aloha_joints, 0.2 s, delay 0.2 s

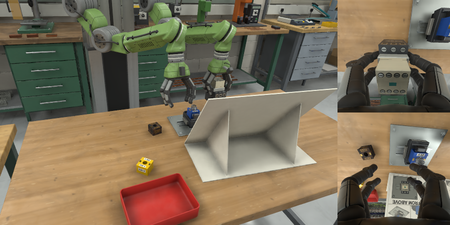R joints -38 16 15 77 130 119 88, 514 92 125, 26 0 -97, 3 100 1, 71, tips 18 -44 147, 18 43 147, -18 40 147, -18 -40 147. L joints 18 -18 57 63 46 -128 110, 453 317 104, 0 0 -100, -14 -99 0, 49, tips 18 31 146, 18 -34 146, -18 -34 146, -18 31 146. Torso joints 808. Base. Camera 1198 -315 536, -76 41 -50, 45 89 4
[0.306, -0.312, 0.996, 1.104, 0.797, -2.237, 1.927, 0.39, 0.018, 0.031, 0.146, 0.018, -0.034, 0.146, -0.018, -0.034, 0.146, -0.018, 0.031, 0.146, -0.666, 0.281, 0.269, 1.340, 2.278, 2.072, 1.534, 0.56, 0.018, -0.044, 0.147, 0.018, 0.043, 0.147, -0.018, 0.040, 0.147, -0.018, -0.040, 0.147, 0.808, 0.000, 0.000, 0.000]

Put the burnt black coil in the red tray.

[0.106, -0.390, 1.198, 1.055, 0.889, -2.371, 2.216, 0.27, 0.018, -0.002, 0.132, 0.018, 0.014, 0.124, -0.018, 0.014, 0.124, -0.018, -0.015, 0.124, -0.529, 0.063, 0.298, 1.533, 2.362, 1.990, 1.343, 0.54, 0.018, -0.043, 0.147, 0.018, 0.043, 0.147, -0.018, 0.041, 0.147, -0.018, -0.041, 0.147, 0.808, 0.000, 0.000, 0.000]
